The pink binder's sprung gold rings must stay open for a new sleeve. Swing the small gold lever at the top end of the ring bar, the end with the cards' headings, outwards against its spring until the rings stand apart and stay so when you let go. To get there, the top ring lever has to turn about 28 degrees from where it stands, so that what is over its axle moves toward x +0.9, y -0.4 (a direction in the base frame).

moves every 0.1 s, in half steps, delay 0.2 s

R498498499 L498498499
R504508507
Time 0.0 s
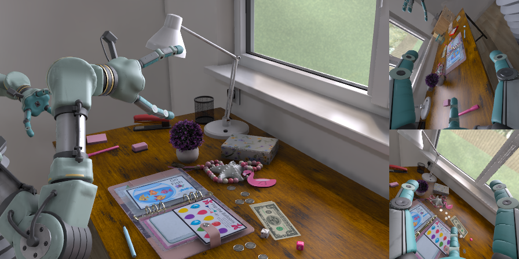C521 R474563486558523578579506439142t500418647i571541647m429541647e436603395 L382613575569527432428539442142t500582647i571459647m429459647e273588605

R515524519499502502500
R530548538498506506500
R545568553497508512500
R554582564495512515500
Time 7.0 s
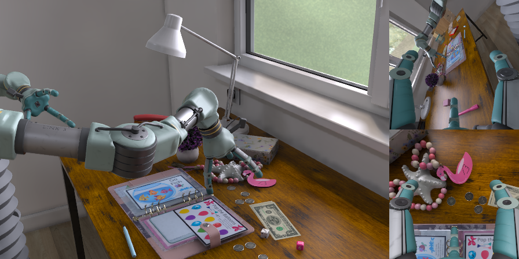C521 R517644529535591519501520402142t500418647i571541647m429541647e460592456 L382613575569527432428539442142t500582647i571459647m429459647e273588605

R490462497
R487440494m501500500
R484418491m500502499
R482400490
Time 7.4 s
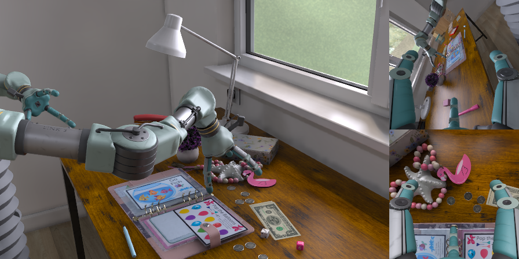C521 R516641528538590520502521402142t500418647i571541647m429539648e460591454 L383613575569527432428538442142t500582647i571459647m429459647e273588605

R480394490
R480398490
R484418491
R488438492
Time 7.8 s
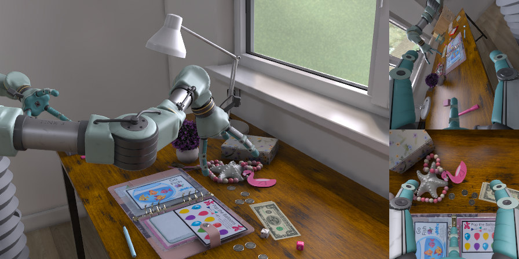C521 R514625527539590521502522402142t500418647i571541647m429540647e462583451 L382613575569527432428539442142t500582647i571459647m429459647e273588605

R493466496
R494484498
hold
hold
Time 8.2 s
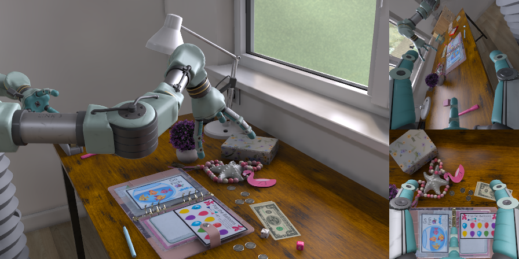C521 R512614525539590521502522402142t500418647i571541647m429541647e463577449 L382613575568527432428539442142t500582647i571459647m429459647e273588605

hold
hold
hold
hold
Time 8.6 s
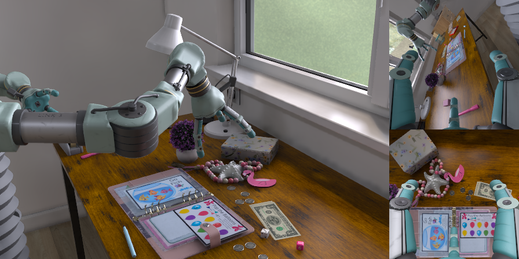C521 R511613525538590521502522402142t500418647i571541647m429541647e463577449 L383613575568527432428539442142t500582647i571459647m429459647e273588605

hold
hold
hold
hold
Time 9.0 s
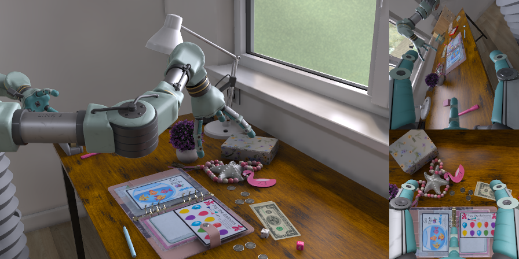C521 R511613525538590521502522402142t500418647i571541647m429541647e463577449 L383613575568527432428539442142t500582647i571459647m429459647e273588605

done
